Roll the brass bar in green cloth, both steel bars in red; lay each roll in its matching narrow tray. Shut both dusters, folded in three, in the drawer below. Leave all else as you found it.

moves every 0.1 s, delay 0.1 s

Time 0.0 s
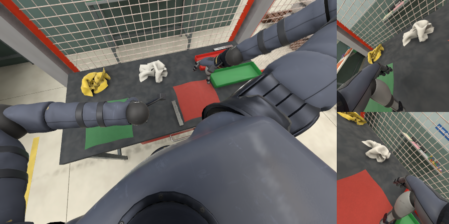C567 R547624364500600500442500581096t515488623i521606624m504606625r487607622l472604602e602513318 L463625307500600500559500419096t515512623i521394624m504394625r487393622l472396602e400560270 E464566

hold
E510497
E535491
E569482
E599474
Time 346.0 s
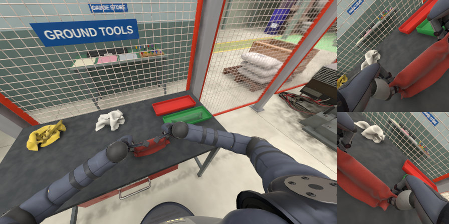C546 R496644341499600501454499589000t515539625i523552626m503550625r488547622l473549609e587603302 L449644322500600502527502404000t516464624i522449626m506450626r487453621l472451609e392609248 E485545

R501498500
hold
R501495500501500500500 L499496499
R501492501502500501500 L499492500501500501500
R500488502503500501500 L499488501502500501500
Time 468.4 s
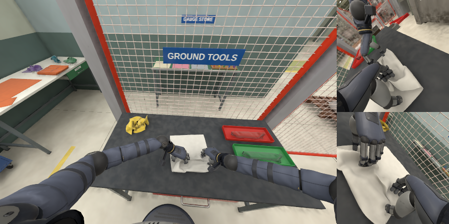C546 R560683324499600501462499593037t515520624i521573625m504573625r487572622l473574609e622589260 L516683321504600499401504515057t515489624i521418625m504418625r487418621l472416609e426613291 E505545

R499500503500506500500t500501500 L497500502500504500500t500499500r500499500
R499500502500506500500 L498500501500504500500
R500500502501506500500 L497500501500503500500e500496504
R500500502501506499500 L497500501500503500500
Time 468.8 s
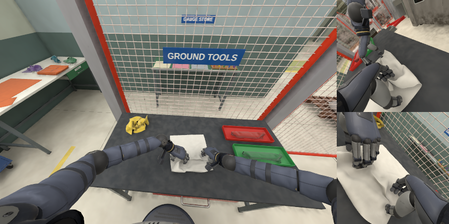C546 R560683325499600502471498596037t515521624i521573625m504573625r487572622l473574609e621591260 L515683321504600499402504520056t515488624i521417625m504417625r487417621l472415609e426612292 E505545

R500500502500506500500t500501500 L497500501500504500500
R500501503500505500500 L497500501500504500500
R500501503500505500500 L497500502500504500500
R499500503500506500500e498502503 L497500501500504500500
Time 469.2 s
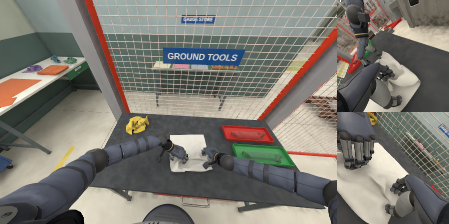C546 R560683326500600502479498598036t515521624i521573625m504573625r487572622l473574609e620593259 L514684322504600499404504526056t515488624i521418625m504417625r487417621l472415609e426611293 E505545

R499500502500506500500 L497500501500504500500t499501500
R500500502500506500500 L497500501500504500500
R500500502500506500500 L498500501500503500500
L499500501500502500500
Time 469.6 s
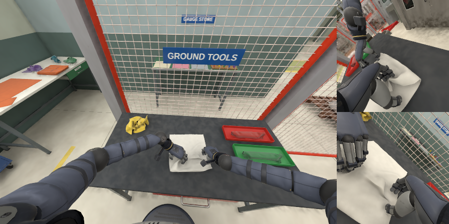C546 R560683327500600501489499599036t515521624i521573625m504573625r487572622l473574609e619594260 L513683322504600499405504532056t515488624i521418625m504417625r487417621l472415609e427610293 E505545

Rt501501500
hold
R500501500
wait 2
R500497501 L500497500
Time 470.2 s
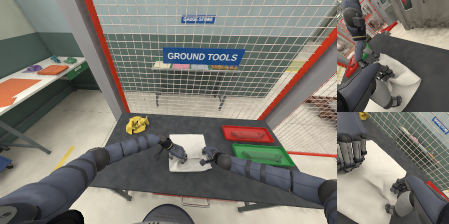C546 R560683327500600501489499599036t515522624i521573625m504573625r487572622l473574609e619594260 L513683323504600499405504532056t515489624i521418625m504417625r487417621l472415609e427610294 E505545

R500493501 L499493500
R501490501t500499500 L498490501
R501488501500499500500 L497488501
R501486502500495500500 L496486503500499500500
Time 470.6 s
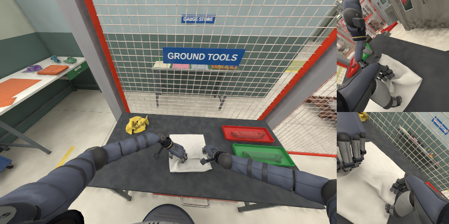C546 R560679327500600501488499599036t515521624i521573625m504573625r487572622l473574609e620592260 L512679323504600499405504532056t515489624i521418625m504417625r487417621l472415609e425609294 E505545

R502485505501490500500 L496485505500498500500
R504485508501486500500 L495485509500497500500
R506484512500483500500 L493484514500496500500
R507483517500483500500 L492483518499497500500
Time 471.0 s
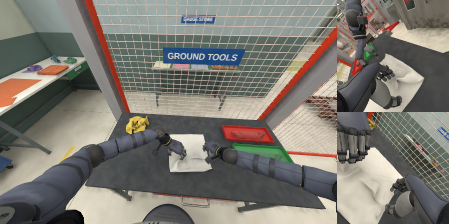C546 R562672331500600502468498595036t515521624i521572625m504573625r487572622l473574609e623584262 L510672327504600500404504528056t515489624i521418625m504417625r487417621l472415609e421606296 E505545

R508482519500484501500e503470518 L492483520499497500500
R507485517500486501500e501471518 L493485518500497500500
R506488514501490500500e498477517 L494489514500498501500
R503493507501494500500e499487509 L496494508
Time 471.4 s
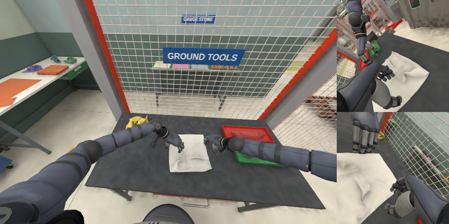C546 R565666338499600503450497586036t515521624i521573625m504573625r487572622l473574609e624572269 L506666334503600499403503524056t515489624i521418625m504417625r487417621l472415609e420603298 E505545

R502497502500498500500
hold
R500500500
hold
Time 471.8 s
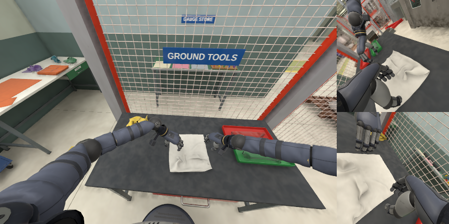C546 R565665339498600503448497585036t515521624i521573625m504573625r487572622l473574609e624571270 L506665335503600499403503524056t515489624i521418625m504417625r487417621l472415609e420603299 E505545

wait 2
R499500500
hold
R500500500
hold
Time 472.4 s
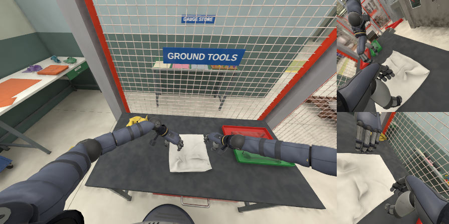C546 R565665339499600503448497585036t515521624i521573625m504573625r487572622l473574609e624571270 L506665335503600499403503524056t515489624i521418625m504417625r487417621l472415609e420603298 E505545

hold
L500499500
R500499500
Re502502499 Le497501502
Re503503498 Le496504502
Re503503498 Le496506502
Re503503499 Le496507502
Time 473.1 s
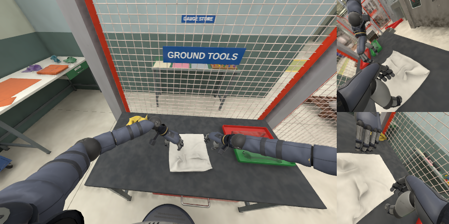C546 R565663339499600503448497585036t515521624i521573625m504573625r487572622l473574609e625570270 L506663335503600499403503524056t515489624i521418625m504417625r487417621l472415609e419602299 E505545

Re503505498 Le495509502
Re504506497 L500499500e495510503
R500499500e504506497 Le495511503
Re504507497 Le495512503
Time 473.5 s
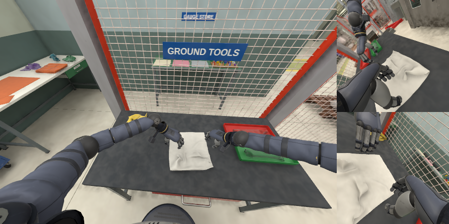C546 R565656339499600503448497585036t515521624i521573625m504573625r487572622l473574609e626566269 L506656335503600499403503524056t515489624i521418625m504417625r487417621l472415609e417599301 E505545

Re504508497 Le495512503
Re504508496 L500499500e496512504
Re504509496 Le496512504
Re503509496 Le496513504
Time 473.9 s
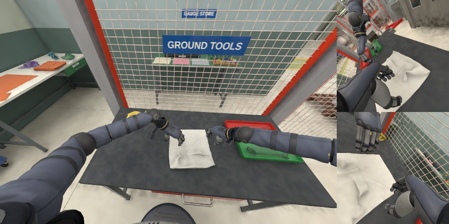C546 R565647339499600503448497585036t515521624i521573625m504573625r487572622l473574609e628561267 L506647335503600499403503524056t515489624i521418625m504417625r487417621l472415609e416596303 E505545

Re503510495 Le497513504
Re503511495 Le497513504
Re503511495 Le497513504
Re503511496 L500500500e498512503
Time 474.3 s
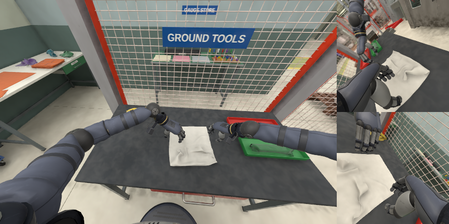C546 R565637339498600503448497585036t515521624i521573625m504573625r487572622l473574609e629556265 L506637335503600499403503524056t515489624i521418625m504417625r487417621l472415609e414592304 E505545

Re502510496 Le498510503
R500500500e502509497 Le498509503
Re502509497 Le499509502
Re501507497 Le499508502
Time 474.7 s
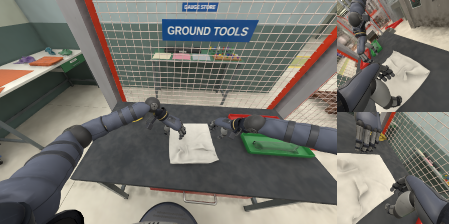C546 R565630339499600503448497585036t515521624i521573625m504573625r487572622l473574609e630553263 L506630335503600499403503524056t515489624i521418625m504417625r487417621l472415609e414589306 E505545

Re501506498 Le499506502
R500501500 L500501500
Re500503499 Le499503500
hold
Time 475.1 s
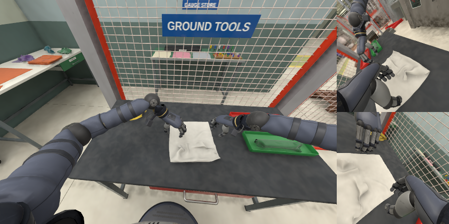C546 R565626339499600503448497585036t515521624i521573625m504573625r487572622l473574609e631551262 L506626335503600499403503524056t515489624i521418625m504417625r487417621l472415609e414587306 E505545

hold
hold
hold
R493504496502496502500 L507503495500499497500
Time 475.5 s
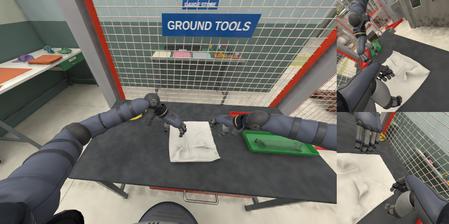C546 R565626339499600503448497585036t515521624i521573625m504573625r487572622l473574609e631551262 L506626335503600499403503524056t515489624i521418625m504417625r487417621l472415609e414587306 E505545

R485507493504492504500 L516506490499499495500
R482509491505489505500 L521509487498499494500
R480510490506487505500 L522510486499499493500
R481512491506486506500 L519511487499499492500
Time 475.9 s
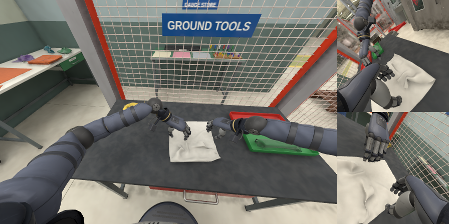C546 R559629336492599508438488577036t515521624i521572625m504573625r487572622l473574609e631553262 L513629331511599497403511522056t515489624i521418625m504417625r487417621l472415609e415590305 E505545

R484512492505486506500 L515511489498499492500
R489511495505487506500 L511510493498499493500
R493510497505489505500 L508510495499498494500
R497510498505491504500 L505510496499499494500
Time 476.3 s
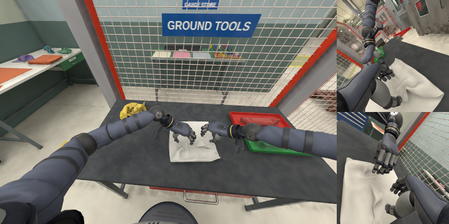C546 R552634333480597514424476560036t515521624i521572625m504573625r487572622l473574609e630555264 L521634326523597495405523520056t515489624i521418625m504417625r487417621l472415609e417598301 E505545

R499512498504493503500 L502511498499499496500
R500512499502495502500 L500512500500499498500
R500511500 L500512500500500499500
R499510500 L500510500
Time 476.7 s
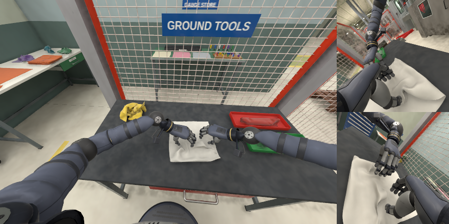C546 R551639333476596516421471553036t515521624i521572625m504573625r487572622l473574609e630564262 L521638326527596495406527519056t515489624i521418625m504417625r487417621l472415609e417601299 E505545

R499509500501500500500 L500508500
R500507499 L500506499
R500504500 L500504499
hold
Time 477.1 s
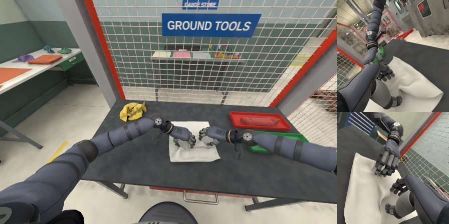C546 R551642333476596517421471553036t515521624i521572625m504573625r487572622l473574609e630567261 L521641326527596495406527519056t515489624i521418625m504417625r487417621l472415609e418603298 E505545

Lt501500500
R500502500
hold
Rt499499500
L499501501
R501502500 L498501501
R502502500 L497501502
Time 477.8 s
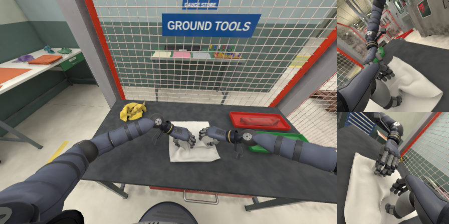C546 R551642333476596517421471553035t515522624i521572625m504573625r487572622l473574609e630567262 L521642326527596495406527519056t515488624i521418625m504417625r487417621l472415609e418603298 E505545

R503502501 L497501502t501501501
R504502501 L496501503t501502501
R504501501t499497501 L496501503
R504501501t498496501 L496501503t500504500
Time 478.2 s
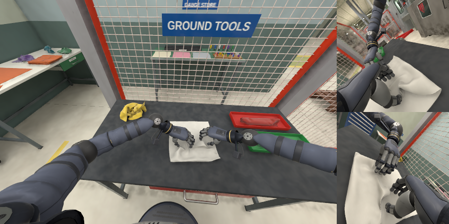C546 R553642334476596517421471553034t516524624i521572625m504573625r487572622l473574609e630568261 L520642327527596495406527519053t516486625i521418625m504417625r487417621l472415609e417603297 E505545

R504501501t498495501 L495501503t499505500
R504501501 L495501503
R504502501 L495502502t499505500
R504502501t498494501 L495502502t499505500
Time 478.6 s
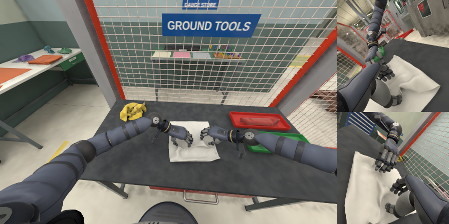C546 R554642334476596517421471553034t515523624i521572625m504573625r487572622l473574609e630568260 L518641328527596495406527519055t516487625i521418625m504417625r487417621l472415609e416602297 E505545

R504502501 L496502503t499506500
R504502501 L496502503
R504502501t498494500 L496502503
Rt498493500 Lt499507499
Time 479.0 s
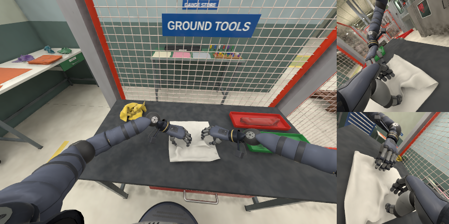C546 R555642334476596517421471553035t515523625i521572625m504573625r487572622l473574609e630568259 L516642329527596495406527519054t516487625i521418625m504417625r487417621l472415609e415602297 E505545

R502502500 L499502501
Lt498508499
R501502500
hold
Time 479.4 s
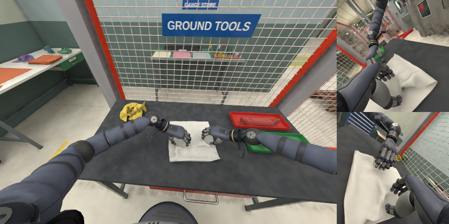C546 R556642335476596517421471553036t515521624i521572625m504573625r487572622l473574609e630568259 L516642329527596495406527519056t515489624i521418625m504417625r487417621l472415609e415602297 E505545

L499501501
R502502500 L498501502t499506501
R503502501 L497501503t500506501
R504502501 L496502503
R504502501 L495502504
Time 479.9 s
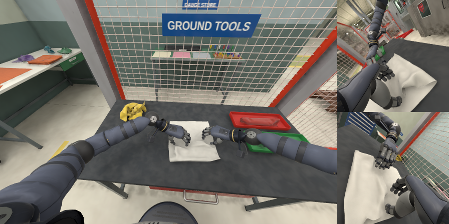C546 R556642335476596517421471553036t515521624i521572625m504573625r487572622l473574609e630569259 L515641329527596495406527519057t515489624i521418625m504417625r487417621l472415609e414602297 E505545

R504502501 L495502504
R504502501 L495502504
R504502501t498494501 L495502504
R504502501 L495502504
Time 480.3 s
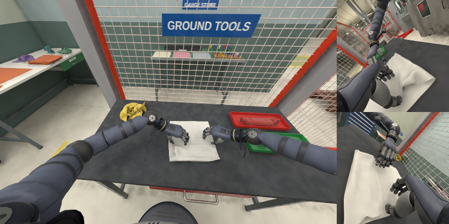C546 R558642335476596517421471553036t515521624i521572625m504573625r487572622l473574609e631569258 L513641331527596495406527519056t515489625i521418625m504417625r487417621l472415609e413602297 E505545

R504503501 L495502503t500504500
R504503501 L495502503
R504503501 L496502503
hold
